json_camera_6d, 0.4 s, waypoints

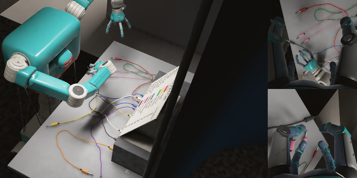R -237 -123 1979, -45 -3 89, 43 -89 18, 40, tips 0 -27 123, 27 0 123, 0 27 123, -26 0 123. L -94 -363 1940, 2 71 70, 94 -26 23, 126, tips 0 73 123, 73 0 123, 0 -73 123, -72 0 123. Base. Camera 1513, 13 -66 -74
{"right": {"position": [-0.237, -0.123, 1.979], "rotation": [-0.785, -0.463, -0.413, 0.426, -0.886, 0.183], "gripper": 0.040, "thumb": [0.000, -0.027, 0.123], "index": [0.027, 0.000, 0.123], "middle": [0.000, 0.027, 0.123], "ring": [-0.026, 0.000, 0.123]}, "left": {"position": [-0.094, -0.363, 1.940], "rotation": [-0.345, -0.657, 0.671, 0.938, -0.255, 0.233], "gripper": 0.126, "thumb": [0.000, 0.073, 0.123], "index": [0.073, 0.000, 0.123], "middle": [0.000, -0.073, 0.123], "ring": [-0.072, 0.000, 0.123]}, "base": [0.000, 0.000, 0.000]}

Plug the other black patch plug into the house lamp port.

{"right": {"position": [-0.270, -0.133, 2.039], "rotation": [-0.785, -0.458, -0.418, 0.421, -0.889, 0.183], "gripper": 0.040, "thumb": [0.000, -0.026, 0.123], "index": [0.028, 0.000, 0.123], "middle": [0.000, 0.027, 0.123], "ring": [-0.027, 0.000, 0.123]}, "left": {"position": [-0.094, -0.363, 1.939], "rotation": [-0.345, -0.656, 0.671, 0.938, -0.255, 0.234], "gripper": 0.126, "thumb": [0.000, 0.073, 0.123], "index": [0.073, 0.000, 0.123], "middle": [0.000, -0.073, 0.123], "ring": [-0.073, 0.000, 0.123]}, "base": [0.000, 0.000, 0.000]}
